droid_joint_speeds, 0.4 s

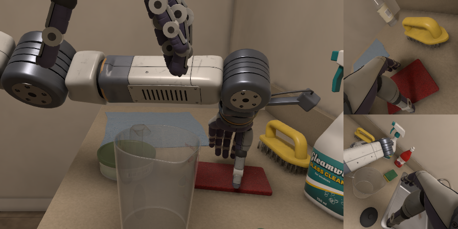R joints 110 18 -85 101 -106 93 -98, 527 20 268, 0 0 -100, 100 0 0, 96, tips 15 -12 123, 21 106 124, 4 106 125, -13 107 122, -28 104 102. L joints 72 3 -45 30 5 -97 92, 745 250 30, 0 1 -100, -21 -98 -1, 96, tips 15 12 123, 21 -106 124, 4 -106 125, -13 -107 122, -28 -104 102. Torso joints 713. Camera 549 -263 305, 12 94 -31, 99 -11 5

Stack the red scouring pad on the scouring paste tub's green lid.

[0.00, -0.01, 0.00, -0.02, 0.00, -0.01, -0.01, 0.00, 0.000, 0.000, 0.000, 0.000, 0.000, 0.000, 0.000, 0.000, 0.000, 0.000, 0.000, 0.000, 0.000, 0.000, 0.000, -0.02, -0.05, 0.00, -0.15, -0.02, 0.14, 0.03, 0.00, 0.000, 0.000, 0.000, 0.000, 0.000, 0.000, 0.000, 0.000, 0.000, 0.000, 0.000, 0.000, 0.000, 0.000, 0.000, 0.000]
